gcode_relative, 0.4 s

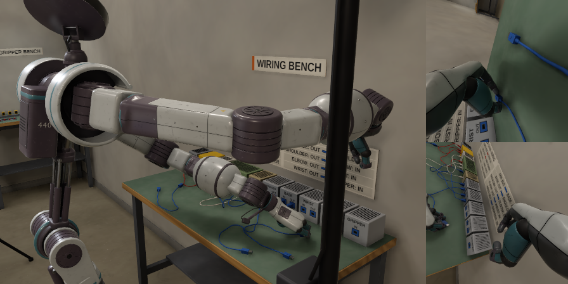R 762 -584 305, 15 -13 -98, 63 77 0, 14, tips 24 34 133, 26 83 136, 9 55 93. L 669 -421 19, 70 9 -71, -14 99 -1, 13, tips 16 -34 153, 23 -80 154, 9 -55 81. Base. Camera -370 -1276 739, 58 77 -27, 80 -60 -2

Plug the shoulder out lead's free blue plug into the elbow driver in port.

T1 G91 G1 X0.0 Y0.0 Z0.0 A0.0 B0.0 C0.0 S14.1
T2 G91 G1 X0.0 Y0.0 Z0.0 A0.0 B0.0 C0.0 S14.9
T2 M100 (thumb) 3.6 -1.8 0.0
T2 M100 (index) 0.5 2.3 0.0
T2 M100 (middle) 0.0 0.4 6.6
